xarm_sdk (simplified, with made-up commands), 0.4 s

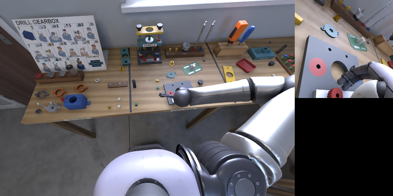R 385 -208 41, -1 1 -100, 81 -59 -1, 33, tips 13 16 104, 20 62 105, 5 63 106, -9 34 55. Base. Head -6 63. Camera 114 -8 614, 45 -4 -89, -10 -99 0
arm.set_servo_cartesian([385.4, -208.2, 41.5, -179.5, 0.0, 53.9])
arm.set_gripper_position(352)
arm.move_thumb(12.8, 16.5, 104.2)
arm.move_index(19.8, 62.2, 104.8)
arm.move_middle(5.1, 62.7, 105.6)
arm.move_ring(-8.8, 34.1, 55.2)
base.move(0.0, 0.0, 0.0)
head.move(-5.8, 62.9)

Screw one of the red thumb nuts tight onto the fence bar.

arm.set_servo_cartesian([383.8, -207.3, 42.9, -179.6, 0.3, 106.5])
arm.set_gripper_position(354)
arm.move_thumb(12.9, 16.4, 104.2)
arm.move_middle(5.1, 62.6, 105.6)
arm.move_ring(-8.8, 33.9, 54.8)
base.move(0.0, -0.1, 0.0)
head.move(-5.7, 62.8)
